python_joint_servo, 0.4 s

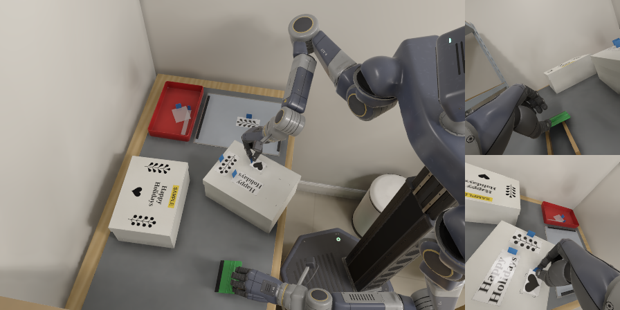R joints 69 86 -109 129 46 -86 123, 376 -272 156, 2 19 -98, 59 -80 -14, 0, tips 15 41 124, 17 52 126, 6 45 65, -10 41 57, -22 42 52. L joints -66 -15 55 99 64 -29 -42, 484 76 82, 40 -45 -80, -77 32 -56, 20, tips 15 -29 125, 21 -64 125, 4 -64 125, -12 -65 122, -27 -67 110. Torso joints 677. Base. Camera 587 379 1209, -12 -53 -84, -98 21 1
right.servo_j([1.207, 1.505, -1.911, 2.247, 0.796, -1.494, 2.147])
right.gripper.move(0.000)
right.move_thumb(0.015, 0.041, 0.124)
right.move_index(0.017, 0.052, 0.126)
right.move_middle(0.006, 0.045, 0.065)
right.move_ring(-0.010, 0.041, 0.057)
right.move_little(-0.022, 0.042, 0.052)
left.servo_j([-1.152, -0.265, 0.957, 1.727, 1.116, -0.504, -0.727])
left.gripper.move(0.020)
left.move_thumb(0.015, -0.029, 0.125)
left.move_index(0.021, -0.064, 0.125)
left.move_middle(0.004, -0.064, 0.125)
left.move_ring(-0.012, -0.065, 0.122)
left.move_little(-0.027, -0.067, 0.110)
torso.move(0.677)
base.move(0.000, 0.000, 0.000)

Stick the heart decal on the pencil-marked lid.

right.servo_j([1.181, 1.485, -1.954, 2.240, 0.751, -1.489, 2.187])
right.move_thumb(0.016, 0.048, 0.122)
right.move_index(0.018, 0.044, 0.123)
right.move_ring(-0.010, 0.042, 0.057)
right.move_little(-0.021, 0.042, 0.052)
left.servo_j([-1.150, -0.263, 0.959, 1.735, 1.105, -0.511, -0.715])
left.gripper.move(0.019)
left.move_thumb(0.015, -0.030, 0.124)
left.move_little(-0.027, -0.066, 0.110)
torso.move(0.674)
